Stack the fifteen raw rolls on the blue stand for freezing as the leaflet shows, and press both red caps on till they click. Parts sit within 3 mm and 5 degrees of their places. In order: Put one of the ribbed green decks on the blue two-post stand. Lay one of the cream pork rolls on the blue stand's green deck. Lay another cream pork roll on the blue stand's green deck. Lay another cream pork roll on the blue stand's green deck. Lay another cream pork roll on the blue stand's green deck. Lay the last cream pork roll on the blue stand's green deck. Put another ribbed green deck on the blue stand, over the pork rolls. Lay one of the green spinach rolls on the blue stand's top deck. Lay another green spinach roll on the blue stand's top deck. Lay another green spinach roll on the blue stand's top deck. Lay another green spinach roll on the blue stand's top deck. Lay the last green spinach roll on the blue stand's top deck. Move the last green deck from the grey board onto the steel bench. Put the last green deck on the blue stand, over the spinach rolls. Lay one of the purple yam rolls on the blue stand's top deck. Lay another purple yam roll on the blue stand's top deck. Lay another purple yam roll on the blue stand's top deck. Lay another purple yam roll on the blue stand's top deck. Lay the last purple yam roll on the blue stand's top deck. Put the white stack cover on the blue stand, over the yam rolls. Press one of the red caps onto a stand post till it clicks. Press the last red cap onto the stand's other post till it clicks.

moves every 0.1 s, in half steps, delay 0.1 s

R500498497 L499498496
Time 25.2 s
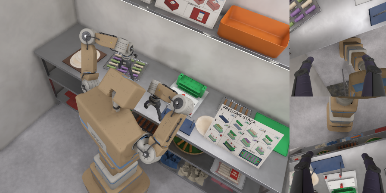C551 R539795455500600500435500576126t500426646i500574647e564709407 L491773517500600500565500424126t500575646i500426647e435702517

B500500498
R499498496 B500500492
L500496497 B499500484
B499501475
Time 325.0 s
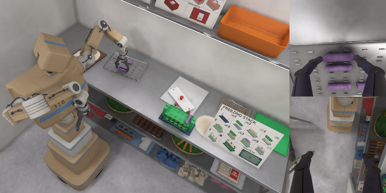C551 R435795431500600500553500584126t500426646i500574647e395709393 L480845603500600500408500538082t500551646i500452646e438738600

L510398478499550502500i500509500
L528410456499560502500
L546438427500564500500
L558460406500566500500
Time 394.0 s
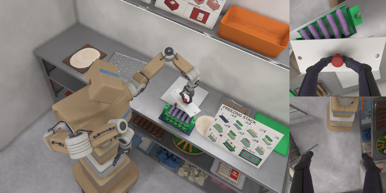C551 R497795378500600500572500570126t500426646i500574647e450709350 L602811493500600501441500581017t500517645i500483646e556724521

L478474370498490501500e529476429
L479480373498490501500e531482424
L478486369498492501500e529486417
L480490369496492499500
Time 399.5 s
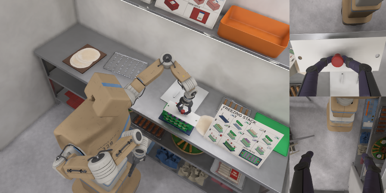C551 R516795367500600500552500585126t500426646i500574647e477709328 L595812472501600498415502552017t500517645i500483646e553725506

L495520516
L498518503
L497514501
L497512498
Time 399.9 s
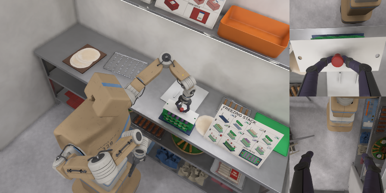C551 R516795366500600500552500585126t500426646i500574647e477709328 L595816477501600499415501552017t500517645i500483646e552727508

L497512498
hold
hold
hold
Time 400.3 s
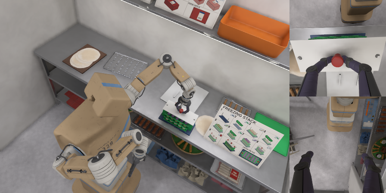C551 R516795366500600500552500585126t500426646i500574647e477709328 L595819477501600499415501552017t500517645i500483646e553729508

L496502500
L496510500
L496510500
L498506499499500497500
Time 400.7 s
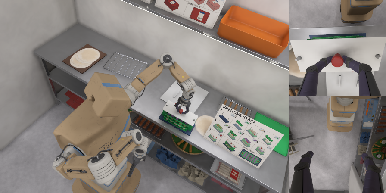C551 R516795366500600500552500585126t500426646i500574647e477709328 L595821477501600499415501552017t500517645i500483646e554729509

L498502499
hold
L496498500
hold
Lt500492497i500514494
Lt500497499i500505498
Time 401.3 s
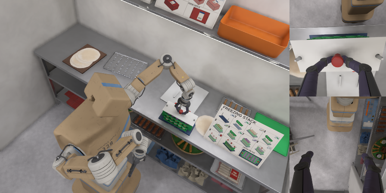C551 R516795366500600500552500585126t500426646i500574647e477709328 L595822477502600499415502552018t500517645i500483646e554730509

Lt500501500i500499500
Lt500503500i500497500
Lt500505500i500495500
Lt500515500i500487500
Lt500517501
Lt500516501i500492501
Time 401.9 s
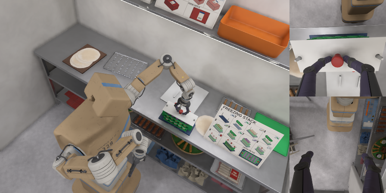C551 R516795366500600500552500585126t500426646i500574647e477709328 L595822477502600499415502552034t500525645i500474646e554730509

Lt500511500i500497500
Lt500507500
L497496501t500503500i500502499
L497478501t500492500i500510498
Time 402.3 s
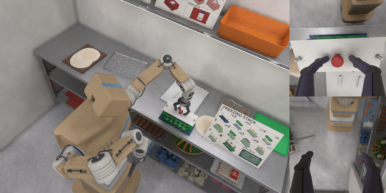C551 R516795366500600500552500585126t500426646i500574647e477709328 L595822477502600499415502552052t500538645i500469646e554730509

L499460502500506500500t500485498i500517496
L504456505500526500500t500484497i500518495
L510462511502546501500t500500501i500492502
L518472517502556501500t500506502
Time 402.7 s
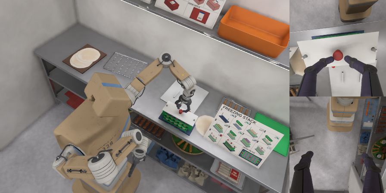C551 R516795366500600500552500585126t500426646i500574647e477709328 L596815478501600498422502562022t500524643i500485642e552727509

L526480522500562500500
L529488526500562500500
L529492526501562498500
L529494526501564498500
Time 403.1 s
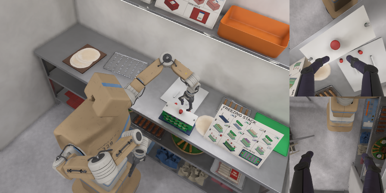C551 R516795366500600500552500585126t500426646i500574647e477709328 L602812483500600498456502590045t500531646i500470647e553724505

L530494527501564498500
L530496527501562498500
L529498526501562498500
L530498527501564498500
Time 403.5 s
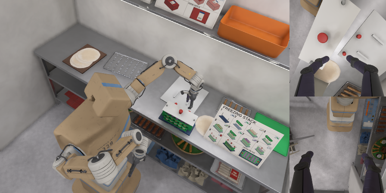C551 R516795366500600500552500585126t500426646i500574647e477709328 L609812489500600498501502600045t500531646i500469647e555722500

L529498526501564498500
L529502526501562498500
L527506525501562498500
L523514523501562498500
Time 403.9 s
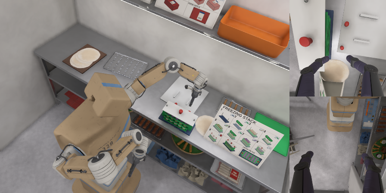C551 R516795366500600500552500585126t500426646i500574647e477709328 L616813495499600499546501589045t500531646i500469647e559723494

L519522518501562498500
L512530512501562498500
L502534504499562497500
L497538501499562497500
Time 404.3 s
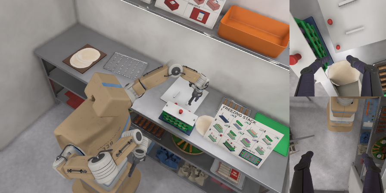C551 R516795366500600500552500585126t500426646i500574647e477709328 L620819498499600500581501559045t500531646i500469647e563727491

L496540500499558497500
L496550500499542497500
L496558500501526498500
L497550501501510498500
